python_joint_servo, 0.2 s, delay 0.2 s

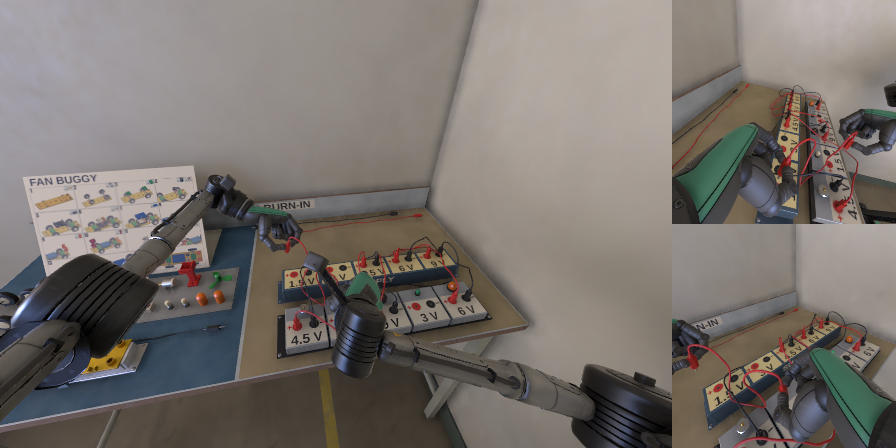R joints 46 30 -71 126 -3 -98 130, 452 -4 125, 45 45 -77, 71 -70 1, 2, tips 17 34 107, 18 56 108, 6 45 61, -10 44 55, -23 43 49. L joints 71 17 -38 31 97 -94 -32, 569 115 140, -61 -41 -68, -58 81 3, 1, tips 21 -35 107, 18 -57 108, 7 -46 62, -10 -44 56, -22 -42 51. Torso joints 272. Base. Head 0 31. Camera 133 0 541, 80 0 -59, 0 -100 0
right.servo_j([0.800, 0.519, -1.233, 2.198, -0.052, -1.705, 2.262])
right.gripper.move(0.002)
right.move_thumb(0.017, 0.034, 0.107)
right.move_index(0.018, 0.056, 0.108)
right.move_middle(0.006, 0.045, 0.061)
right.move_ring(-0.010, 0.044, 0.055)
right.move_little(-0.023, 0.043, 0.049)
left.servo_j([1.235, 0.288, -0.670, 0.536, 1.691, -1.649, -0.562])
left.gripper.move(0.001)
left.move_thumb(0.021, -0.035, 0.107)
left.move_index(0.018, -0.057, 0.108)
left.move_middle(0.007, -0.046, 0.062)
left.move_ring(-0.010, -0.044, 0.056)
left.move_little(-0.022, -0.042, 0.051)
torso.move(0.272)
base.move(0.000, 0.000, 0.000)
head.move(0.001, 0.540)

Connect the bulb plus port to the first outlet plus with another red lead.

right.servo_j([0.740, 0.530, -1.279, 2.123, -0.134, -1.603, 2.328])
right.gripper.move(0.000)
right.move_thumb(0.019, 0.047, 0.100)
right.move_index(0.022, 0.043, 0.099)
right.move_middle(0.006, 0.046, 0.062)
right.move_ring(-0.010, 0.044, 0.054)
right.move_little(-0.022, 0.042, 0.051)
left.servo_j([1.343, 0.155, -0.633, 0.158, 1.618, -1.657, -0.782])
left.gripper.move(0.000)
left.move_thumb(0.022, -0.062, 0.086)
left.move_index(0.024, -0.033, 0.089)
